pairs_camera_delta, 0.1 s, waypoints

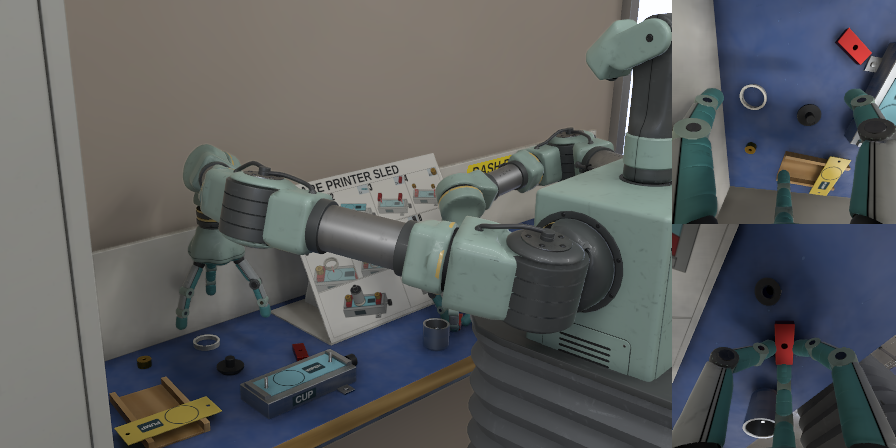R 224 180 1511, 1 95 32, 73 21 -65, 21, tips 0 -18 146, 16 10 146, -16 9 146. L -200 141 1383, 0 95 32, 98 6 -18, 142, tips 0 81 147, 70 -40 147, -70 -41 147. Base. Camera 672, -1 -95 -32

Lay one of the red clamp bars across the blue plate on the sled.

R: position x=+0 y=-6 z=-2 rotation rx=+0.1 ry=+0.5 rz=+0.2 grip=-16 thumb thumb_x=+0 thumb_y=+8 thumb_z=-4 index index_x=-10 index_y=-6 index_z=-5 middle middle_x=+9 middle_y=-5 middle_z=-5 | L: position x=+0 y=+0 z=+0 rotation rx=-0.1 ry=+0.2 rz=+0.1 thumb thumb_x=+0 thumb_y=+1 thumb_z=+0 index index_x=+0 index_y=+0 index_z=+0 middle middle_x=+0 middle_y=+0 middle_z=+1 | base forward=+0 left=+0 turn_left=+0.0
